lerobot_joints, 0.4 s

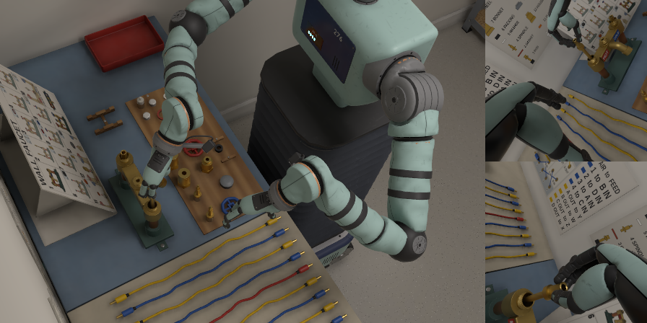R joints 70 10 -50 74 58 -88 59, 559 86 222, 10 -7 -99, 86 51 5, 6, tips 12 30 103, 20 48 104, 5 49 105. L joints 22 49 -5 131 89 -114 60, 411 254 245, 0 0 -100, -94 34 0, 81, tips 13 10 103, 18 -89 104, 3 -90 105. Torso joints 344. Base. Camera 813 695 1458, -32 -40 -86, -86 50 9
{"right_j1.pos": 69.5, "right_j2.pos": 10.4, "right_j3.pos": -50.1, "right_j4.pos": 73.6, "right_j5.pos": 58.0, "right_j6.pos": -88.0, "right_j7.pos": 58.8, "right_grip.pos": 8, "right_thumb_x.pos": 11.6, "right_thumb_y.pos": 29.5, "right_thumb_z.pos": 103.5, "right_index_x.pos": 19.9, "right_index_y.pos": 47.7, "right_index_z.pos": 104.4, "right_middle_x.pos": 5.0, "right_middle_y.pos": 49.4, "right_middle_z.pos": 104.8, "left_j1.pos": 21.7, "left_j2.pos": 48.7, "left_j3.pos": -4.6, "left_j4.pos": 130.6, "left_j5.pos": 88.9, "left_j6.pos": -113.7, "left_j7.pos": 60.0, "left_grip.pos": 100, "left_thumb_x.pos": 12.7, "left_thumb_y.pos": 10.3, "left_thumb_z.pos": 103.3, "left_index_x.pos": 17.8, "left_index_y.pos": -89.0, "left_index_z.pos": 104.3, "left_middle_x.pos": 3.4, "left_middle_y.pos": -89.5, "left_middle_z.pos": 105.3, "t1.pos": 343.5, "forward.pos": 0.0, "left.pos": 0.0, "turn_left.pos": 0.0}

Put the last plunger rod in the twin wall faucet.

{"right_j1.pos": 65.3, "right_j2.pos": 9.1, "right_j3.pos": -53.1, "right_j4.pos": 70.5, "right_j5.pos": 52.0, "right_j6.pos": -80.6, "right_j7.pos": 56.7, "right_grip.pos": 0, "right_thumb_x.pos": 10.4, "right_thumb_y.pos": 40.4, "right_thumb_z.pos": 99.6, "right_index_x.pos": 19.6, "right_index_y.pos": 46.5, "right_index_z.pos": 104.0, "right_middle_x.pos": 4.7, "right_middle_y.pos": 40.7, "right_middle_z.pos": 100.8, "left_j1.pos": 21.7, "left_j2.pos": 48.8, "left_j3.pos": -4.6, "left_j4.pos": 130.6, "left_j5.pos": 88.9, "left_j6.pos": -113.7, "left_j7.pos": 60.0, "left_grip.pos": 100, "left_thumb_x.pos": 12.7, "left_thumb_y.pos": 10.3, "left_thumb_z.pos": 103.3, "left_index_x.pos": 17.8, "left_index_y.pos": -89.0, "left_index_z.pos": 104.3, "left_middle_x.pos": 3.4, "left_middle_y.pos": -89.5, "left_middle_z.pos": 105.3, "t1.pos": 343.6, "forward.pos": -0.1, "left.pos": 0.0, "turn_left.pos": 0.0}
